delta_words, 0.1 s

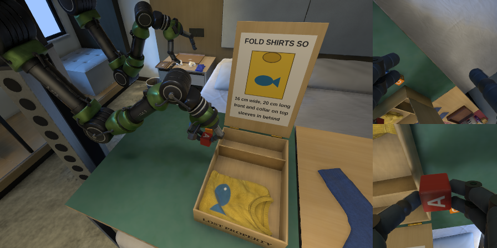R 37 470 455, 9 97 23, -89 -3 45, 29, tips 0 -22 144, 12 24 146, -12 24 146. L -28 333 869, 42 91 -1, 80 -37 47, 84, tips 0 51 145, 12 -50 147, -12 -50 147. Base. Camera 607, -5 66 75, 100 7 0

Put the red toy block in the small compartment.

R right 5 away 2 tipaway 0 close 15t500519493i500481494m500482494 L right 0 open 1t500500500i500500500 B500500500
